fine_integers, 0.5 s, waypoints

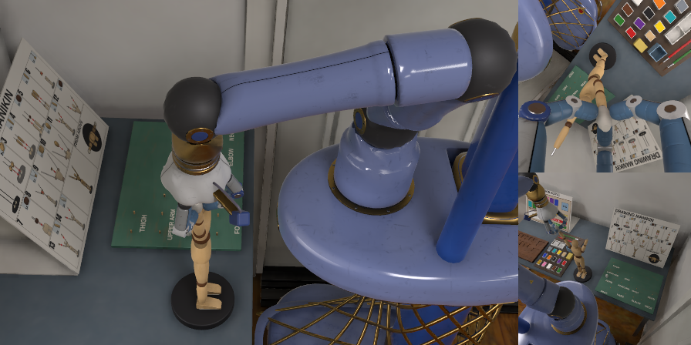R 367 202 393, 4 -21 -98, 98 19 0, 15, tips 0 -17 132, 14 7 132, -13 7 132. Base. Camera 315 808 1160, -4 -66 -75, -100 1 5
36703,20189,39293,18923,22927,-2055,1510,0,-1662,13166,1361,718,13187,-1262,743,13208,0,0,0

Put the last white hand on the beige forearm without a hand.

36631,20601,40534,18921,22929,-2054,2830,0,-2365,13173,2081,1162,13185,-2081,1179,13205,3,-3,0
